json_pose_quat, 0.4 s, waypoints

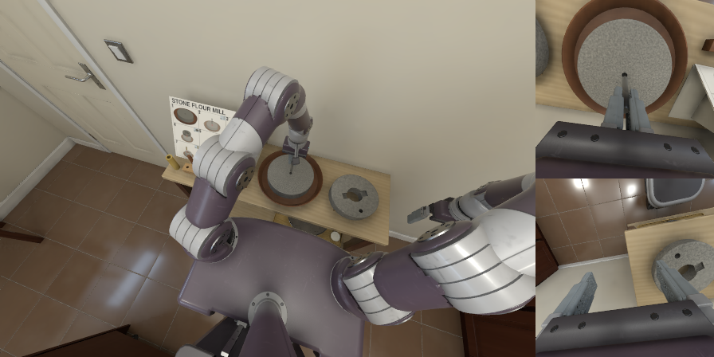R 323 -434 225, 0 0 -100, 0 100 0, 94. L 470 52 161, 0 0 -100, 0 100 0, 11. Base. Head 17 62. Camera 4 17 865, 44 14 -88, 30 -95 0
{"right": {"position": [0.323, -0.434, 0.225], "rotation": [0.001, 0.000, -1.000, -0.001], "gripper": 0.094}, "left": {"position": [0.470, 0.052, 0.161], "rotation": [0.002, 0.000, -1.000, 0.002], "gripper": 0.011}, "base": [0.000, 0.000, 0.000], "head": [0.304, 1.085]}

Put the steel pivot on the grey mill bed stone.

{"right": {"rotation": [0.001, 0.000, -1.000, 0.000]}, "left": {"position": [0.471, 0.052, 0.141], "rotation": [0.000, 0.000, -1.000, 0.000], "gripper": 0.000}}
